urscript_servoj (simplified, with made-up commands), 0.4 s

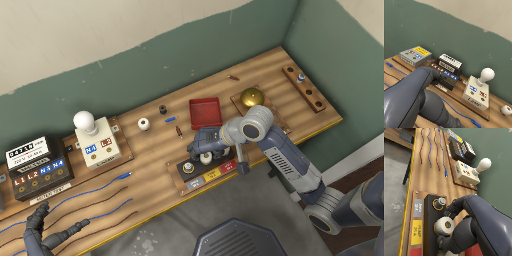R joints -18 10 -3 106 23 -85 -35, 402 -3 79, 0 0 -100, 51 86 0, 41, tips 14 18 124, 24 74 125, 6 75 125, -10 39 63, -21 39 58. L joints -59 -8 120 110 60 -78 12, 401 401 171, 56 -60 -57, -73 -69 0, 96, tips 15 12 123, 21 -106 124, 4 -106 125, -13 -107 122, -28 -104 102. Torso joints 679. Base. Camera 169 142 854, 39 -17 -90, -45 -89 -2
right: servoj([-0.3085, 0.1703, -0.0468, 1.8414, 0.3986, -1.4881, -0.6066])
right: rq_move(145)
right: set_thumb([0.014, 0.018, 0.124])
right: set_index([0.024, 0.074, 0.125])
right: set_middle([0.006, 0.075, 0.125])
right: set_ring([-0.010, 0.039, 0.063])
right: set_little([-0.021, 0.039, 0.058])
left: servoj([-1.0379, -0.1377, 2.0884, 1.9154, 1.0520, -1.3641, 0.2069])
left: rq_move(0)
left: set_thumb([0.015, 0.012, 0.123])
left: set_index([0.021, -0.106, 0.124])
left: set_middle([0.004, -0.106, 0.125])
left: set_ring([-0.013, -0.107, 0.122])
left: set_little([-0.028, -0.104, 0.102])
set_torso([0.679])
set_base([0.000, 0.000, 0.0000])

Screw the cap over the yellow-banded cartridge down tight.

right: servoj([-0.2028, 0.4563, -0.0980, 1.4853, 0.7256, -1.8769, -1.3642])
right: rq_move(147)
right: set_ring([-0.010, 0.040, 0.065])
right: set_little([-0.021, 0.040, 0.059])
left: servoj([-1.0362, -0.1367, 2.0892, 1.9164, 1.0529, -1.3660, 0.2058])
set_base([0.000, 0.000, -0.0001])
